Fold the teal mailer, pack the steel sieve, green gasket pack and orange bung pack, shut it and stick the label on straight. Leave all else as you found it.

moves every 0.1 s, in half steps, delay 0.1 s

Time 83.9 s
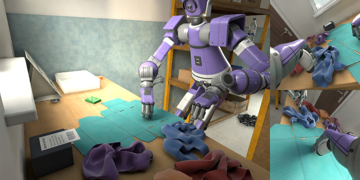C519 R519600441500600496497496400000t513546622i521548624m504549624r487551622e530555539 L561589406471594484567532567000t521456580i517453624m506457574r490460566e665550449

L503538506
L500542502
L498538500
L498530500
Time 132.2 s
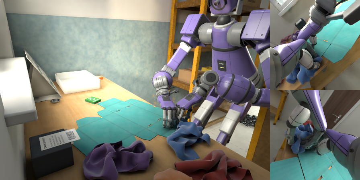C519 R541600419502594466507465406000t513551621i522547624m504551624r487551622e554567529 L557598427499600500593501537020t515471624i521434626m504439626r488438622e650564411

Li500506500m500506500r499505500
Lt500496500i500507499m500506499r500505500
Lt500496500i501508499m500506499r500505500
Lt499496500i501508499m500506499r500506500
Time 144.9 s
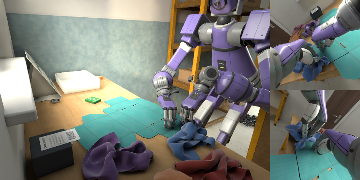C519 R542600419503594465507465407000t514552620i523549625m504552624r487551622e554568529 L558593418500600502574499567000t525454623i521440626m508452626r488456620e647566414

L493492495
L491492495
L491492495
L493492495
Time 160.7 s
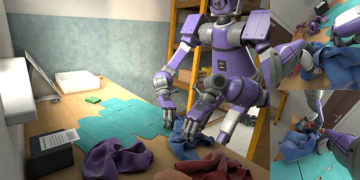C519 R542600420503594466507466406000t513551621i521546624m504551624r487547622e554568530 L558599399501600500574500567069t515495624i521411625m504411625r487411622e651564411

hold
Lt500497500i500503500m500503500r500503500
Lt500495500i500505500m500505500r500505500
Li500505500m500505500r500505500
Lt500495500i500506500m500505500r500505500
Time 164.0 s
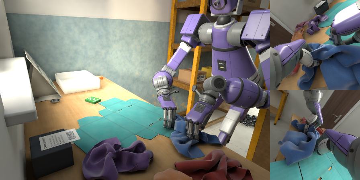C519 R542600420503594466507466406000t513551621i521546624m504551624r487551622e554568530 L558598399500600500574500567001t516466625i521450626m504450626r487453622e651564411

Li498518491
hold
hold
Lt504466484
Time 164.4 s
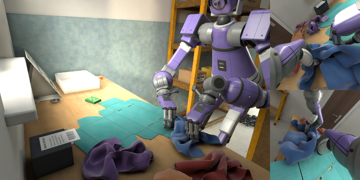C519 R542600420503594466507466406000t513551621i521546624m503551624r487551622e554568530 L558598399500600500574500567000t515463625i520448626m501450626r487453622e651564411

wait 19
L498504498
L498500498
L498496500
L498492500
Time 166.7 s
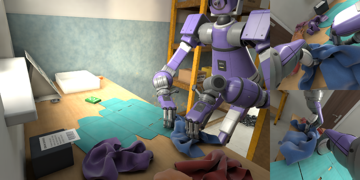C519 R542600420503594466507466406000t513551621i521546624m504551624r487551622e554568530 L558598400501600500574500567000t514463625i519448626m501450627r487453622e650564411

L496492501
L496492499
L496492499
L496490499
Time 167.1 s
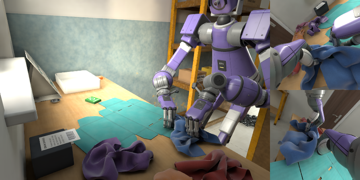C519 R542600420503594466507466406000t513551621i521546624m504551624r487551622e554568530 L558595400501600500574500567000t514463625i519448626m501450627r487453622e650564411

Ri498485493r500496500 L496490501
L496490501
L496492501
L496492501
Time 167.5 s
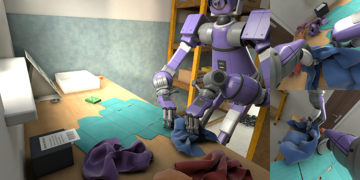C519 R541600420503594466507466406000t513551621i521545624m504551624r487547622e554568530 L558593401500600500574500567000t514463625i519448626m501450627r487453622e649563410

L496492501
L496492501
L498492498
Rt504513494i498492496m501493498r500504500 L499492496
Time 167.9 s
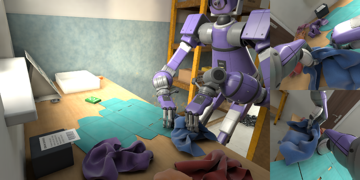C519 R541600420502594466507466406000t513551621i521545624m504551624r487547622e554568530 L558590401500600500574500567000t514463625i519448626m502450627r487453622e648563410

L499492496
Rt505513494 L501492496e502492490
Rt507521489i499487493m501490496 L501492494
L501492494
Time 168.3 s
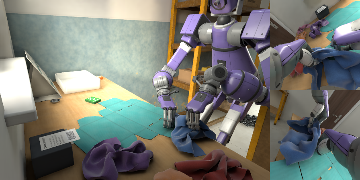C519 R541600420502594466507465406000t512551621i520546624m504551624r487551622e554568530 L558588401500600500574500567000t514463625i519448626m502450627r487453622e648562408

L501492494
L501492494
Rt505519489 L503492495
L503492495
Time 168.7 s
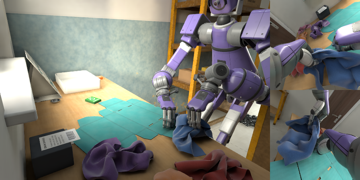C519 R541600419502594465507465406000t513552621i522546624m503551624r487551622e554568529 L559586400500600500574500567000t514463625i519448626m502450626r487453622e648561408

L501492494
L501490494
L503492493
L505496493
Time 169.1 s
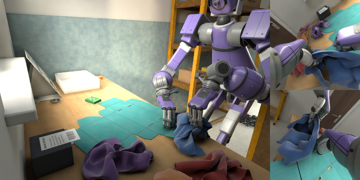C519 R541600419502594465507465406000t513552621i522546624m503551624r487551622e554568529 L560584399501600500574500567000t514463625i519448626m502450626r487453622e649560407

L507498491
L507496491
L506496489
L505498491
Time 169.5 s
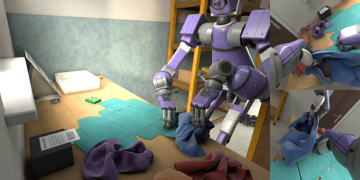C519 R541600419502594465507465406000t513552621i522546624m503551624r487551622e554568529 L562583398500600500574500567000t514463625i519448626m502450626r487453622e651559406

L505498491
L507498491
L506498489
L506498489
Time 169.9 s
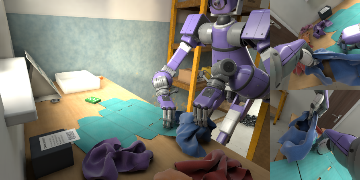C519 R541600419502594465507465406000t513552621i522546624m503551624r487551622e554568529 L563582396500600500574500567000t515463625i519448626m502450626r487453622e652559405

L507496491
L509496491
L509496491
L507496491
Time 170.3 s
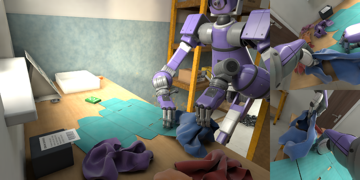C519 R541600419502594465507465406000t513552621i522546624m503551624r487551622e554568529 L565581394500600500574500567000t515463625i519448626m502450626r487453622e654558404

L506496489
L506496489
L507496491
L507496491
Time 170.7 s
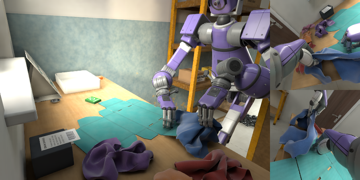C519 R541600419502594465507465406000t513552621i522546624m503551624r487551622e554568529 L566580393500600500574500567000t515463625i519447626m502451626r487453622e656557404

L507498491
hold
hold
hold
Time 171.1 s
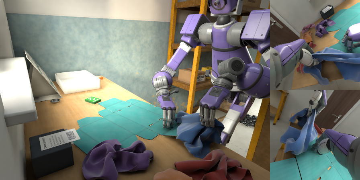C519 R541600419502594465507465406000t513552621i522546624m503551624r487551622e554568529 L567580392500600500574500567000t515463625i519447626m502451626r487453622e656556403

hold
hold
hold
hold
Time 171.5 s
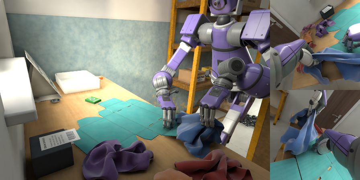C519 R541600419502594465507465406000t513552621i522546624m503551624r487551622e554568529 L567580392500600500574500567000t515463625i519447626m502451626r487453622e656556403

hold
L501498496
L505494493
L509492491
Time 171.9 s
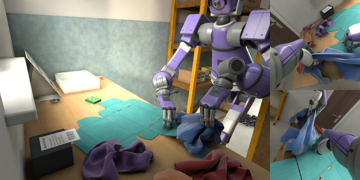C519 R541600419503594465507465406000t513552621i522546624m503551624r487551622e554568529 L567580392500600500574500567000t515463625i519447626m502451626r487453622e657556403

L508492489
L508492489
L507492491
L505492491
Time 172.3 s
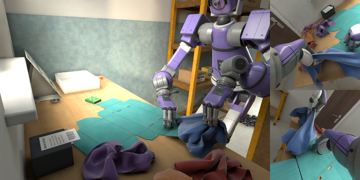C519 R541600419502594465507465407000t514552621i522546624m503551624r487551622e554568529 L569578391501600500574500567000t515463625i519447626m502451626r487453622e658555402

L507492491
L506492489
L506492489500498500500
L506490489
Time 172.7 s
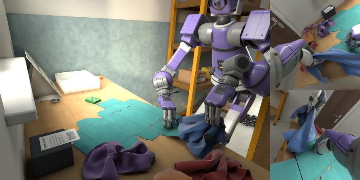C519 R541600419503594465507465407000t514552621i522546624m503551625r487551622e554568529 L571577389500600500574500567000t515463625i519447626m502451626r487453622e659554402

L509490491
L507492491
L506494489
L506494489
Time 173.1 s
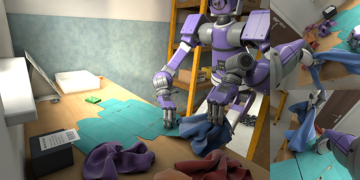C519 R541600419503594465507465407000t514552621i522546624m503551625r487551622e554568529 L572575388500600500574500568000t515463625i519447626m502451626r487453622e661553401

L507492491
L507492491
L506492489
hold
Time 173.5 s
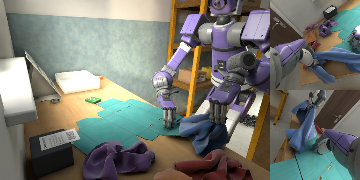C519 R541600419503594465507465407000t514552621i522546624m503551625r487551622e554568529 L573574387500600500574500567000t517461624i519446626m502452626r487453622e662552400

L503496493
hold
hold
hold
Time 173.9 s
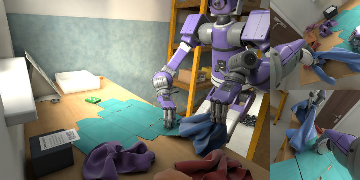C519 R541600419503594465507465407000t514552621i522546624m503551625r487551622e554568529 L574573387500600500574500567000t517460624i520445627m502452626r487453622e662552400

hold
hold
hold
hold
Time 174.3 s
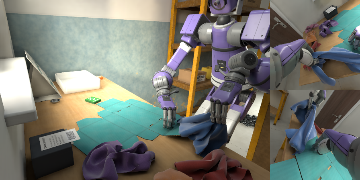C519 R541600419503594465507465407000t514552621i522546624m503551625r487551622e554568529 L574573387500600500574500567000t517460624i520445627m502452626r487453622e662552400

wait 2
L503496493
L505492491
L506490487
L508490487
L508490487
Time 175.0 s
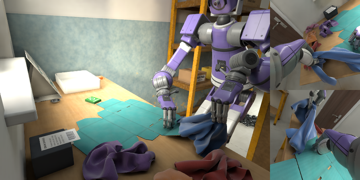C519 R541600419503594465507465407000t514552620i522546624m503551625r487551622e554568529 L574572386500600500574500567000t518460624i520445627m502453625r487453622e663551400

L506488487t501470485
L506488485
L508488485
L508490487
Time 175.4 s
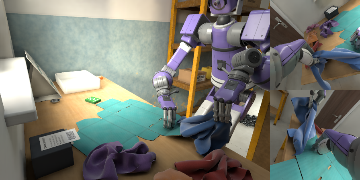C519 R542600419503594465507465407000t514552620i522546624m503552625r487551622e554568529 L576571385500600500574500568000t519459624i519445627m503454625r487453622e664550399

L506490487
L504490487
L506490485
L508488485
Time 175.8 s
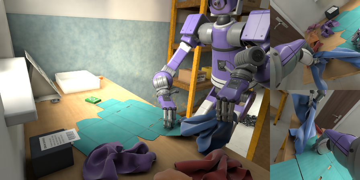C519 R542600419503594465507465407000t514552620i522546624m503552625r487551622e554568529 L577570384500600501574499567000t520459624i519445627m503454625r487453622e665549398

L508488485
L507486483
L507486483
L507486483
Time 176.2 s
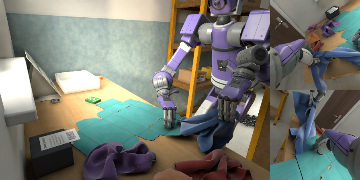C519 R542600419503594465507465407000t514553620i522546624m503552625r487551622e554568529 L578568382500600501574499567000t524458624i519445627m503455624r487453622e666548398

L509486482
L508488485
hold
hold
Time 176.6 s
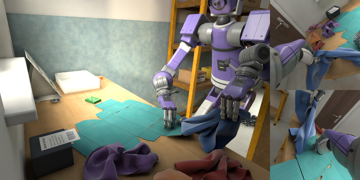C519 R542600419503594465507465407000t514553620i523547624m503552625r487551622e554568529 L579567381501600501574499567000t525456623i519444627m505462620r487453622e667547398

L502492488
hold
hold
hold
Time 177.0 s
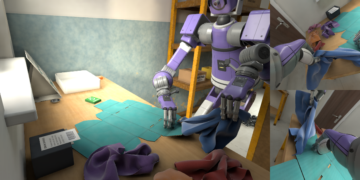C519 R542600419503594465507465407000t514553620i523547624m503552625r487551622e554568529 L579567381501600501574499567000t525456623i519444627m505462620r487453622e667547398

hold
L502494490496498503500
L499498492487500510500
L493502497476504518500
L492502499473506522500e541504518
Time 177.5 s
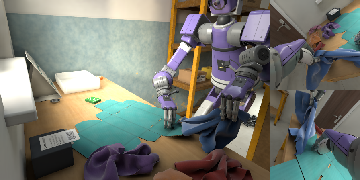C519 R542600419503594465507465407000t514553620i523547624m503552625r487551622e554568529 L578568381494600492575510565000t525456623i519444627m505462620r487453622e670548400

L494502499473504522500
L495502497473502522500
L495500497475500522500
L497500496475498522500
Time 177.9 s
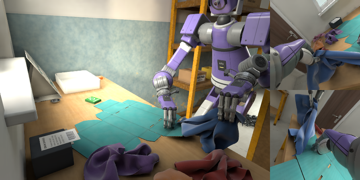C519 R542600419503594465507465407000t514553620i523547624m503552625r487551622e554568529 L576569382478594475574533559000t525456623i519444627m505462620r487453622e678551405

L497500496475496522500
L497500496473496522500
L497500496475494522500
L497500496475494522500
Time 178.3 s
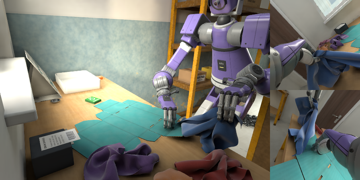C519 R542600419503594465507465407000t514553620i523547624m503552625r487551622e554568529 L575569381465584458565554553000t525456623i519444627m505462620r487453622e682558415

L497502494475494522500
L497502494475492524500e505542570
L497502494475490524500
L497502494475488522500
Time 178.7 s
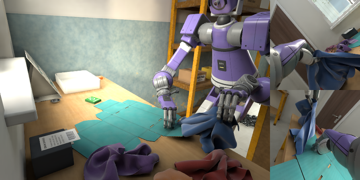C519 R542600419503594465507465407000t514553620i523547624m503552625r487551622e554568529 L575569381455569443553572545000t525456623i519444627m505462620r487453622e683567429

L497502494475488524500
L499500494476486526500e465544604
L499502494476484526500
L497504494477482524500e452528582
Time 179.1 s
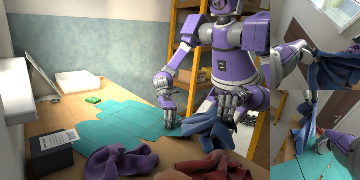C519 R542600419503594465507465407000t514553620i523547624m503552625r487551622e554568529 L574568381451549428535587535000t525456623i519444627m505462620r487453622e676576450

L497506494479482523500e465516536
L497502492480480525500
L495500493480480527500
L495496495487486518500
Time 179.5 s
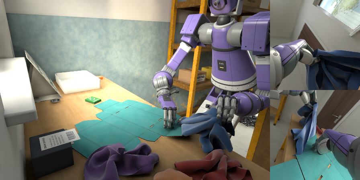C519 R542600419503594465507465407000t514553620i523547624m503552625r487551622e554568529 L573569380454530417516595526000t525456623i519443627m505462620r487453622e670578454

L499494492493494509500
hold
hold
hold
